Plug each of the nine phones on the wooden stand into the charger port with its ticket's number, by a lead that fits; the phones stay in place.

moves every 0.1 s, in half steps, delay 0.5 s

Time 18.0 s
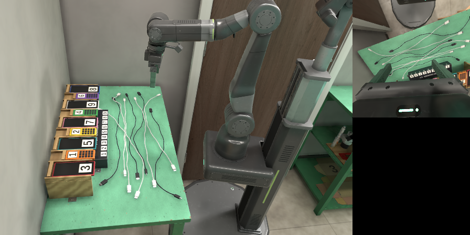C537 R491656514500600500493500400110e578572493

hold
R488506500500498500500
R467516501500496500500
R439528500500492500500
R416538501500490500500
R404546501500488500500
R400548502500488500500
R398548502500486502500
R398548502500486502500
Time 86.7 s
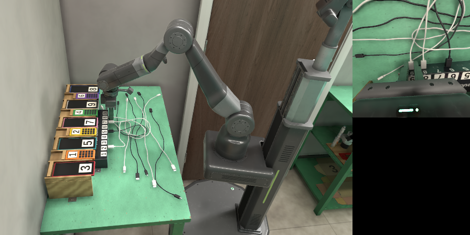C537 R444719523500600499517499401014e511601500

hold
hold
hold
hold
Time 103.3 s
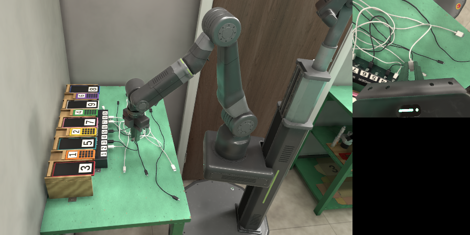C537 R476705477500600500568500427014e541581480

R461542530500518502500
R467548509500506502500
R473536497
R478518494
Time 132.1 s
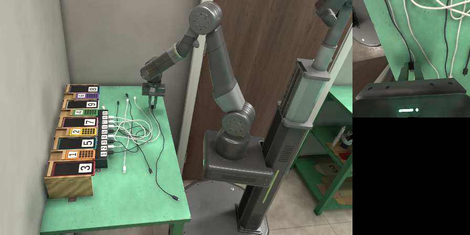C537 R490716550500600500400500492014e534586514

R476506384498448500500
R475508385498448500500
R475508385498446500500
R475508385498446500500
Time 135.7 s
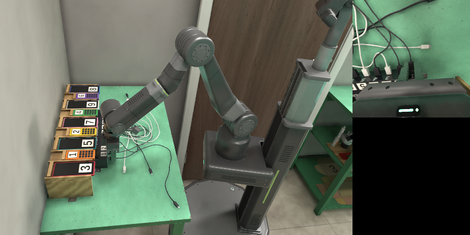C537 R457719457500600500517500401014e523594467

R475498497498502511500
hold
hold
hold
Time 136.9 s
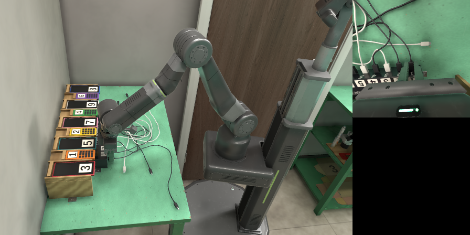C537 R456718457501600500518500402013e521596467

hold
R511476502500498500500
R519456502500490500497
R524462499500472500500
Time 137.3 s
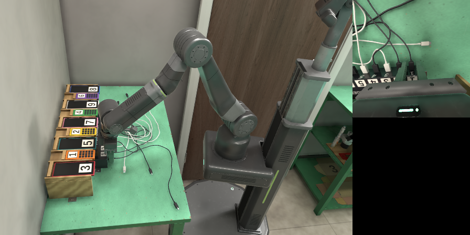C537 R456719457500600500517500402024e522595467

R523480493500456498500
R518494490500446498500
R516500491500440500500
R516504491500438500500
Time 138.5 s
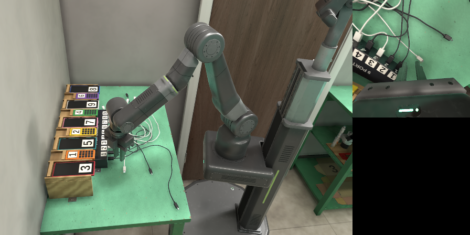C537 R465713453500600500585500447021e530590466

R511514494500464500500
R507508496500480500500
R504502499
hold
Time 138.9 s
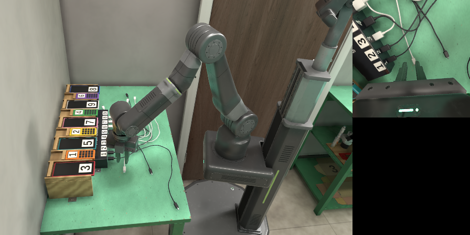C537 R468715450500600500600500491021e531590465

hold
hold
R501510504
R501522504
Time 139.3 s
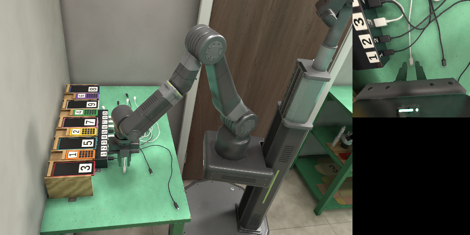C537 R470718449500600500599500514021e530590463

R503528504500498502500
R503524504
R502512502
R502502502
hold
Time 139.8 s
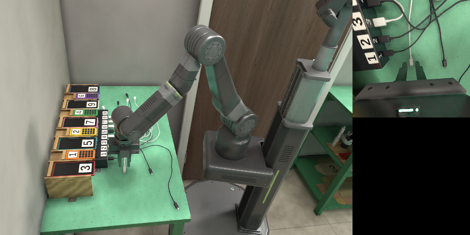C537 R470719449500600500599500514021e530591463

R500498502500500500479
hold
hold
R502498500
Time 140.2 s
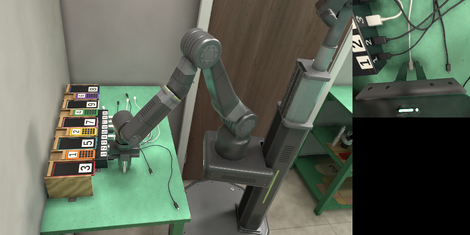C537 R470724449500600500599500515021e527593462

hold
hold
hold
hold
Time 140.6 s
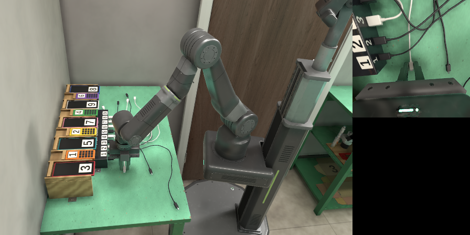C537 R470724450500600500599500515011e527593462

R504478497498508500500
R504458489498518500500
R507458476500536500500
R509470463500554500500
R511476455500564500500
R511476453500566500500
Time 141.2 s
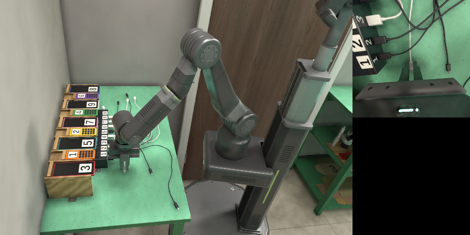C537 R470724449500600500599500515010e527593462

R508474458498566498500
R503472463498566498500
R496468468500566500500
R490464473500566500500
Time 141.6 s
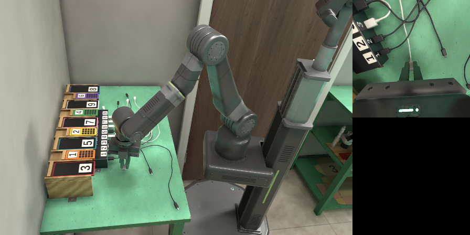C537 R471716444499600500599501489010e532590462

R484460481498566500500
R477460486498566500500
R471462490500564500500
R465468491500558500500
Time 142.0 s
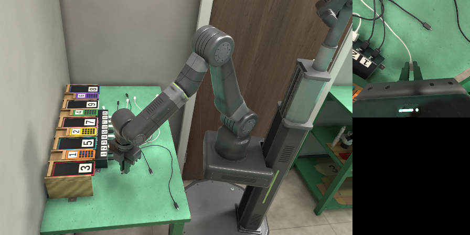C537 R472711434500600500582500442010e536589459

R453482489500536500500
R445494491500514500500
R454500493
R469500496
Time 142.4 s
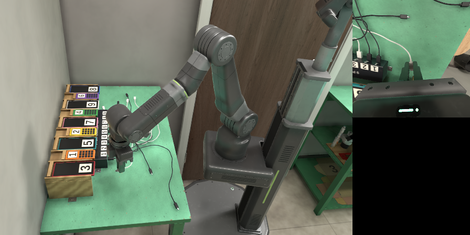C537 R468703430500600499544500410010e537588459

R485500499
R496498501
hold
hold
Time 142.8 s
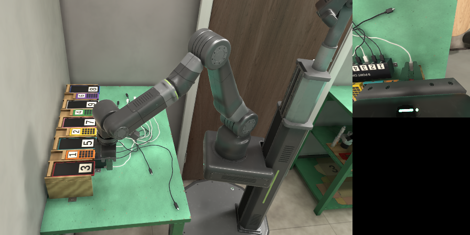C537 R458699427500600500517500401010e532592457

hold
R496500501
R487500498
R484498499
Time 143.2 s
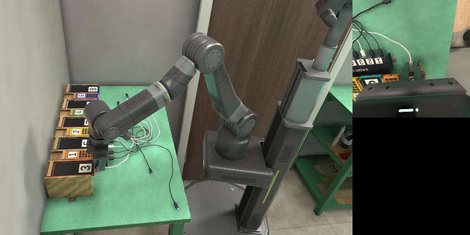C537 R454699426500600500517500401010e529594456

R485498499498500502500
R485498499499500504500
R485498499
R484498499
hold
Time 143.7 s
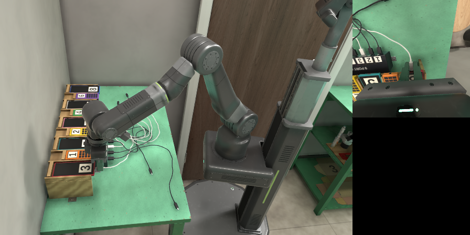C537 R452699426500600500517500401010e528595456

hold
R479498498498500509500
R475498497
R475498497498500509500
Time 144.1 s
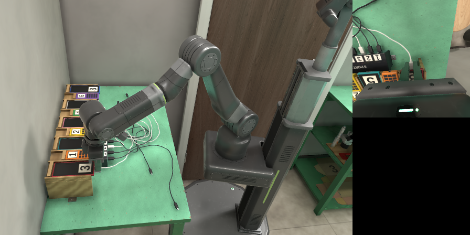C537 R451699425501600500517500401010e526596455

hold
hold
R487498498499500506500
R500498502498500502511
R502498502
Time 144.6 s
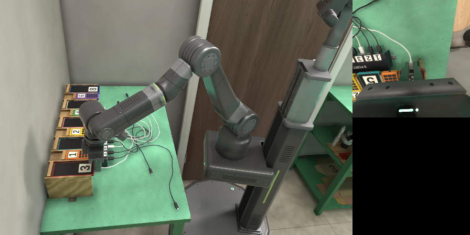C537 R451699425501600500517500401010e526597455

hold
hold
hold
hold
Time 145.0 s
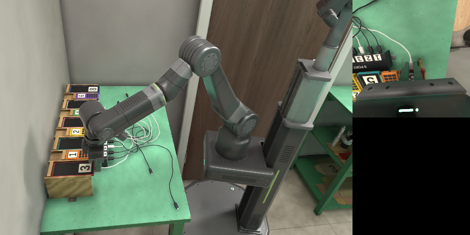C537 R451699425500600500517500401010e526597455

hold
hold
R505498503
hold
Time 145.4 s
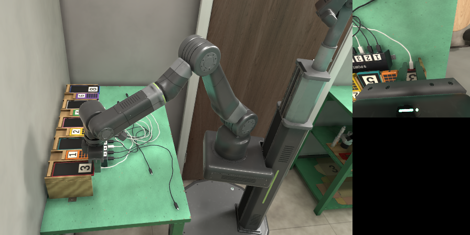C537 R450699425500600500517500401021e526596455

hold
hold
R511478504500498500500
R524462507502492500500
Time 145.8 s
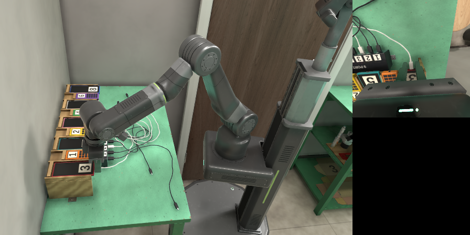C537 R450699425500600500517500401021e527596455

R542466516500472500500
R558486525500450500500
R567496529500440500500
R570500531500438500500
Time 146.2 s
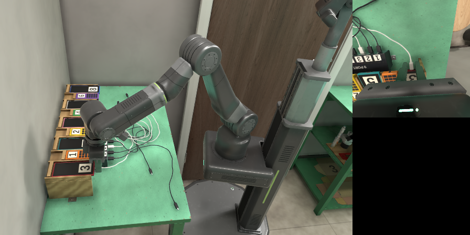C537 R451699426500600500517500402021e527596456

R568504533500438500500
R566506535500440500500
R562510536500440498500
R561516539502438498500
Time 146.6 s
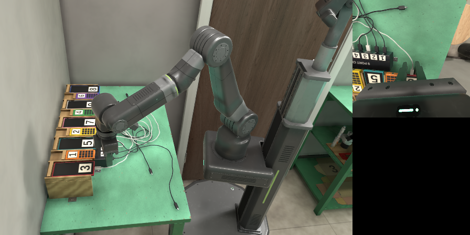C537 R461693430500600500543500409021e534590459

R557522537502438500500
R554528534500438500500
R549538529500438500500
R542548524500440500500
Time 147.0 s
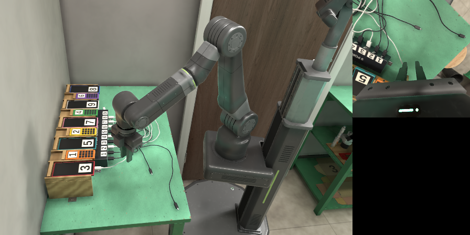C537 R475695437500600500579500438021e544583465

R535556521500440500500
R530560518500440500500
R523554514500452500500
R516544509500468500500
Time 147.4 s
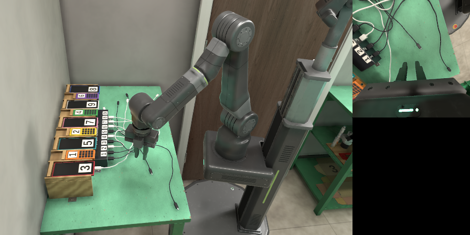C537 R487701444500600500598500481021e551580469

R509524504500482500500
hold
hold
hold
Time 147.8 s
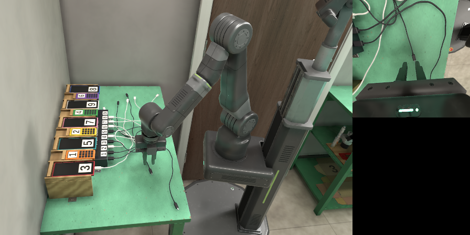C537 R494713448500600500597500525021e549581467

hold
hold
R498500502
hold
hold
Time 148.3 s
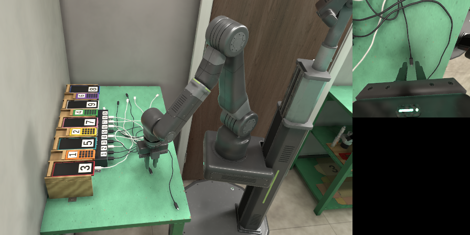C537 R496718449500600500593500536021e546583465

hold
R500512502
R500524502
R500528502
R502524502498500500500
R502514502
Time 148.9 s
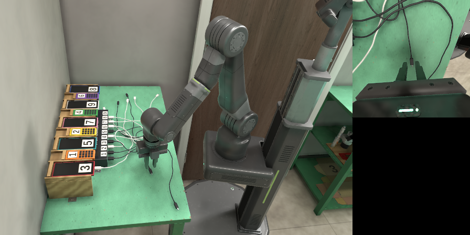C537 R495718449500600500593500536021e545583465

hold
R500498502
R500498502500500500479
hold
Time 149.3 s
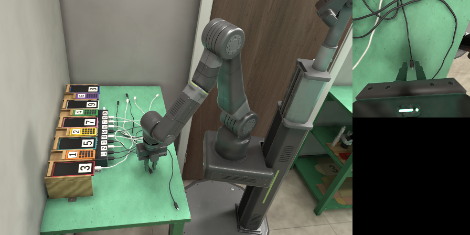C537 R495722449500600500593500536021e542585463

hold
hold
hold
hold
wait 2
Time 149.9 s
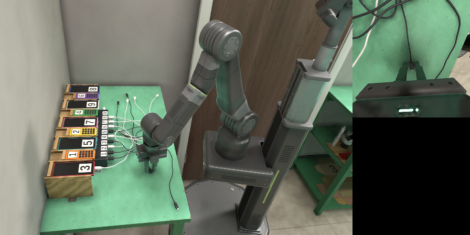C537 R496724449500600500593500536021e541585462

R500474502500504500500
R500448502500512500500
R501430506500532500500
R500422510500550500500
R497420513500560500500
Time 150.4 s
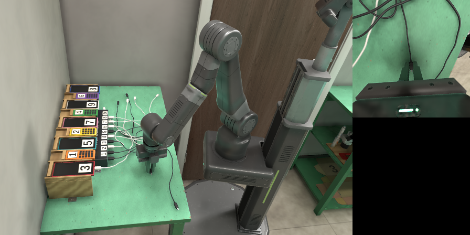C537 R496724449500600500593500536010e541585462

R493424516500562500500
R484434520500560500500
R472448524500560500500
R461464530500562498500
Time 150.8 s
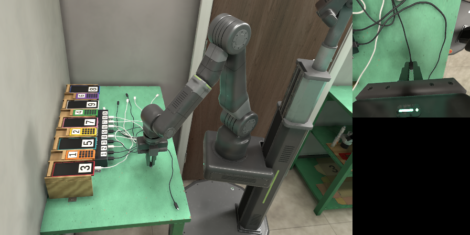C537 R495712450500600500598500519010e548581467

R450476535500562500500
R439490539502560500500
R431498543502560500500
R430500545500562500500
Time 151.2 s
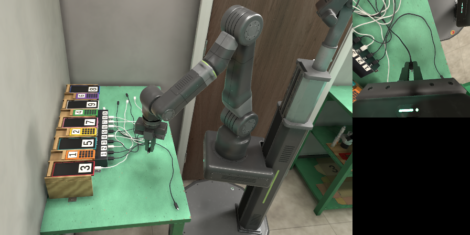C537 R492697454500600500596500474010e558576475

R430500547500562502500
R432500545500560502500
R431502541500558500500
R433508532500546500500
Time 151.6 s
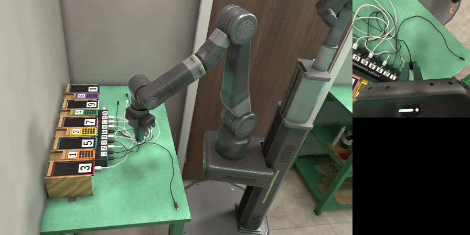C537 R481693461500600500574500433010e554577477

R437516519500530500500
R444520505500514502500
R450522496500504502500
R460516494
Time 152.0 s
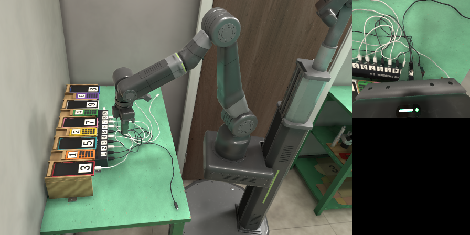C537 R465693471500600500536500407010e542581478

R473508495
R487500498
hold
hold
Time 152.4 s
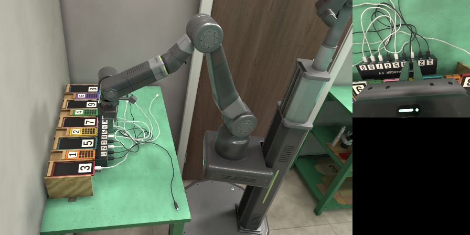C537 R451697474500600500517500401010e530587478

hold
hold
R493498497
R485498497
